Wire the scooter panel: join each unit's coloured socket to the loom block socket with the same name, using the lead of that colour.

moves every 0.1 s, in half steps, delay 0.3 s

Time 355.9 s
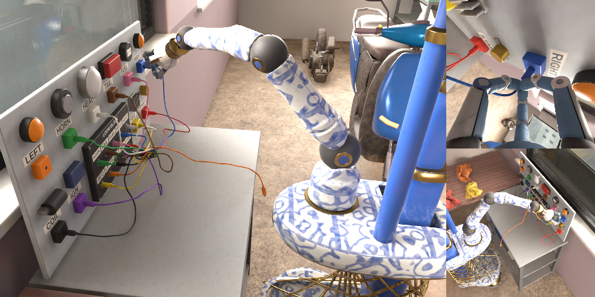C531 R440614588443558558490425565000t500494634i508503630m496507634e532571493

hold
Rt500510490i490496491m515488484
Rt500500496i498501498m502496494
Rt500492499i505505502m492501498
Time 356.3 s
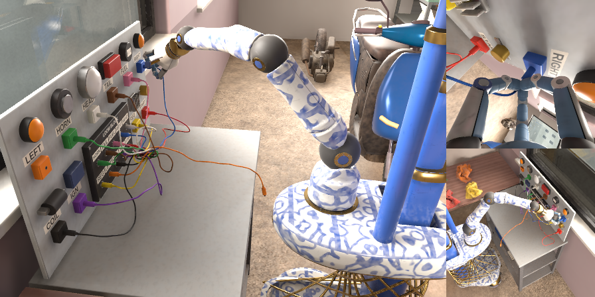C531 R440614588443558558490425565000t500494634i508503630m496507634e532571493

R506498500t500491499m491502498
Rt500491500i505504503m490502500
Rt500497500m495501500
Rm498500501
hold
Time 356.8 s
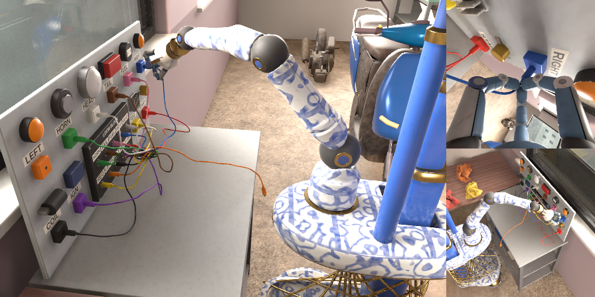C531 R441614588443558558490425565011t500486632i511507632m489507632e532571493

hold
R503498499m501500500
R513492494
R526486486501500498500
R549480471501496490500
R568478458506488477500
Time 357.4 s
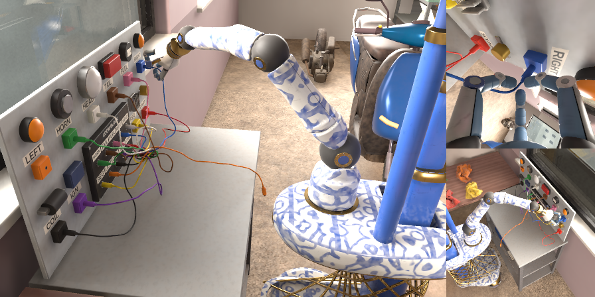C531 R441613588443558558490425565015t500484632i513507633m486508633e533570493

R574482452510476459500e552466467
R572494451513466445500
R565504455514460437500
R562510456512456436500
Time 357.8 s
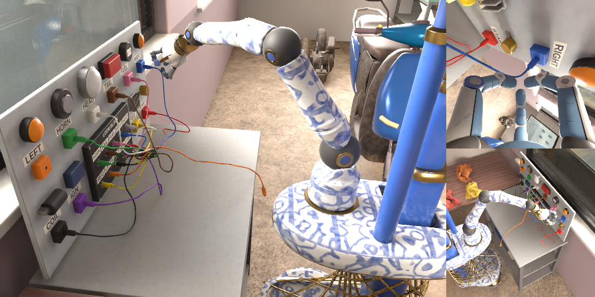C531 R450610582445561557481425563015t500484632i513507633m487508633e541564488

R556516456509454438500
R556520456505450438500
R555524458502448439500
R553528457499446442500
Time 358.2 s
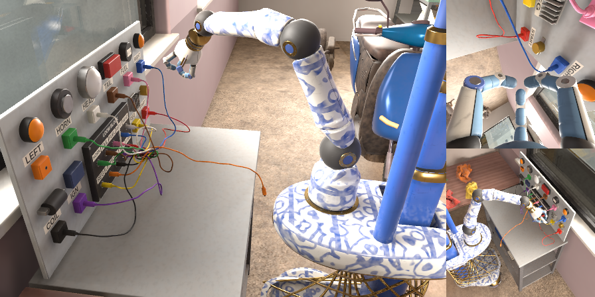C531 R466611571460578549431440540015t500484632i513507633m487508633e551559485

R551530457497444444500
R551532459493444447500
R550536460488442449500
R548538460486440450500
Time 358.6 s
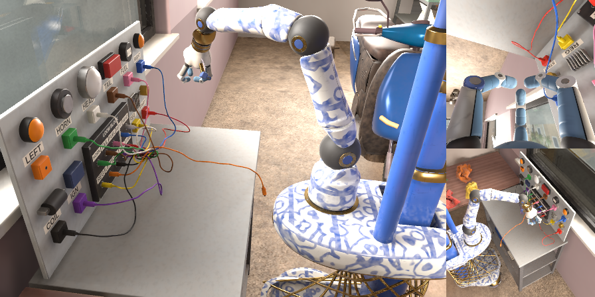C531 R477616563476588540405470510015t500484632i513507633m487508633e554557486

R546540459481438451500
R546540459478438454500
R546544461474438459500
R543546462471438462500
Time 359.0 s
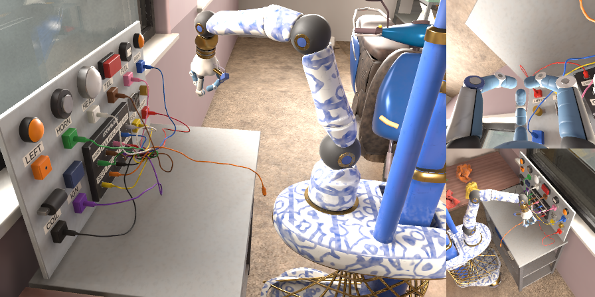C531 R489625552498596527407508463015t500484632i513507633m487508633e555557487

R542546464468438465500
R542548464465438466500e475512504
R541550463462440470500
R538554465459440471500
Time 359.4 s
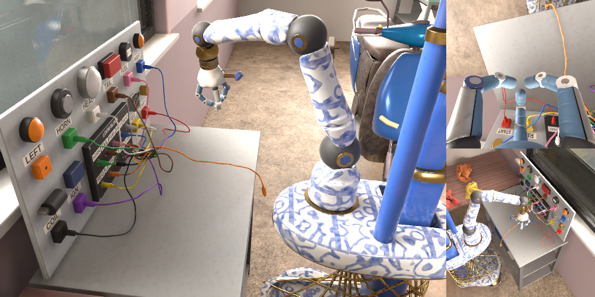C531 R498633545515598514434521428015t500484632i513507633m487508633e553558488

R537556468456440476500
R537558468454444480500
R540570465457450483500
R541584463462458487500
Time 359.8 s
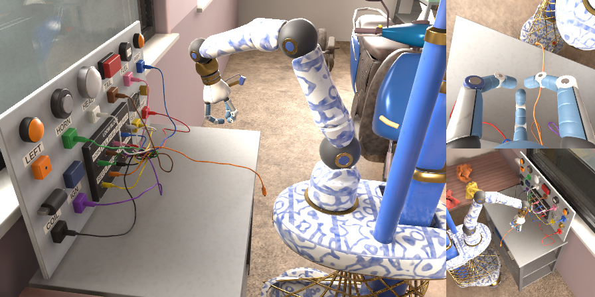C531 R508645536537593497482504402015t500484632i513507633m487508633e546562491

R532584469475476491500
R523574478
R511552487
R504534495
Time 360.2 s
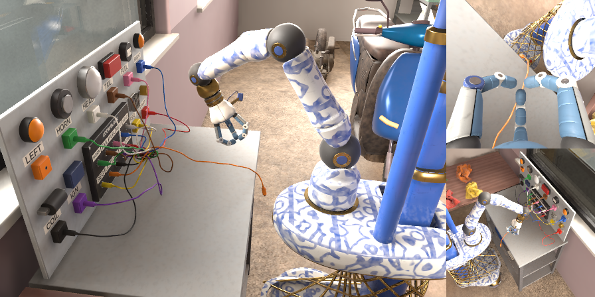C531 R516658529549586487513478403015t500484632i513507633m487508633e541565494

R500516500
hold
hold
R498500499500498500500
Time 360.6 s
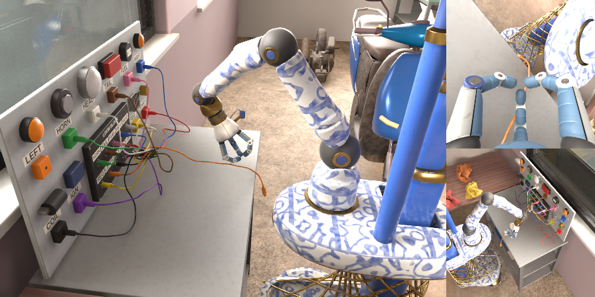C531 R519671525551584485515473405015t500484632i513507633m487508633e537568495

hold
hold
hold
hold
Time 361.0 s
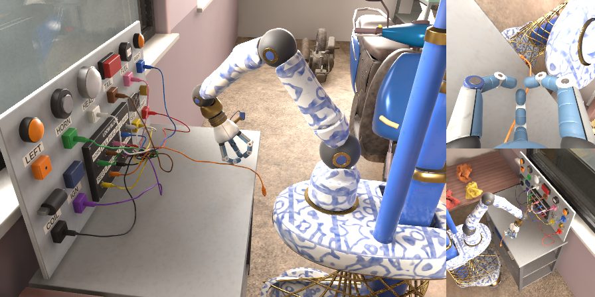C531 R519671525551585485516473405015t500484632i513507633m487508633e537568495

hold
hold
R517506489
R531516479499500502500
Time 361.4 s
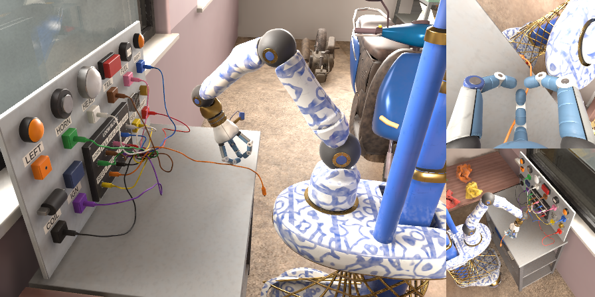C531 R519671525551585485516473405015t500484632i513507633m487508633e537568495

R526530480
R512540489e484510497
R503538497e477514498
R502528501e483512500
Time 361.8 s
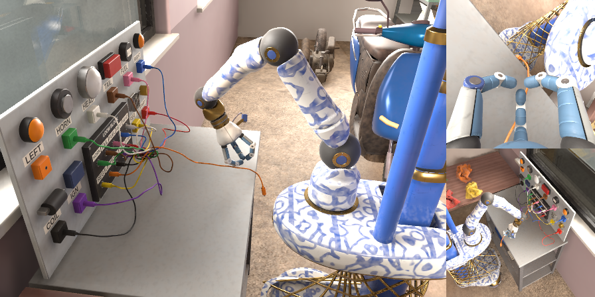C531 R523674523550585485517473405015t500484632i513507633m487508633e538566494

R502516501
R500510500t500502501i497499500m502498500
R500512500t500504501i495498500m503497500
R501514498
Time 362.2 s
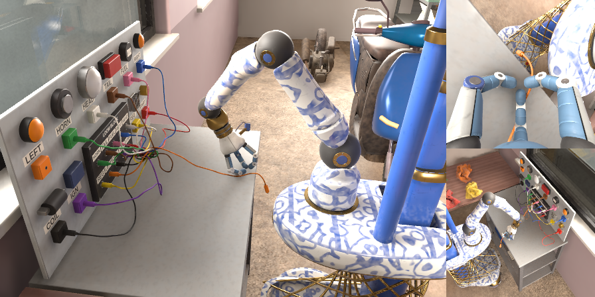C531 R524680522551585485516473405015t500485632i513507633m487508632e535569494

R501516496t500504501i495497500m503496501
Rt500504501i495497500m502496501
R503516497m502496501
Rt500504501i495497499m502495500
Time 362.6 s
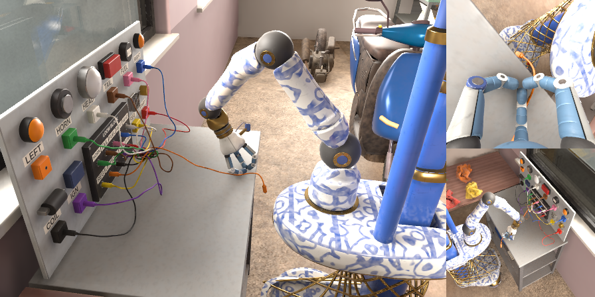C531 R524681522550586486516475405006t500489631i509506633m491508632e535569494

Rt500504501i494497499m503495500
R505512498t500504501i494496499
R505504498t500504501i493496498m503495500
R506494496t500505500m504494499
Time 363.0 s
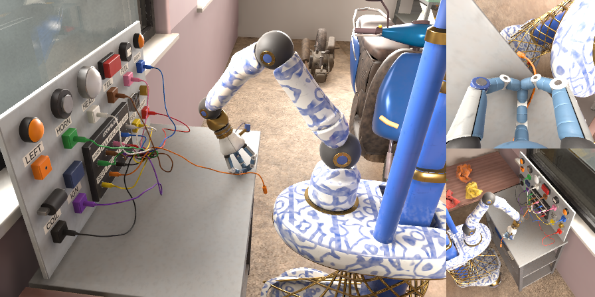C531 R523681522549586486517475405000t500493632i507504634m494507633e535569494

R505484498t500506499
R503474499t500503498i494496495m503496497
R500470500t500508494i487492490m509492492
R500472500t500512490i481489483m515489486
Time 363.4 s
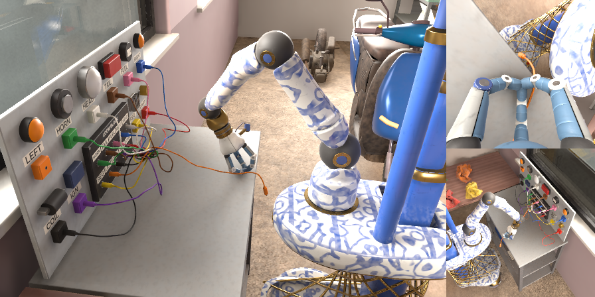C531 R524680522550585485517474405000t500494635i506504637m494505635e536568494

R500482500t500516488i478487479m519487482
Rt500515487
hold
hold
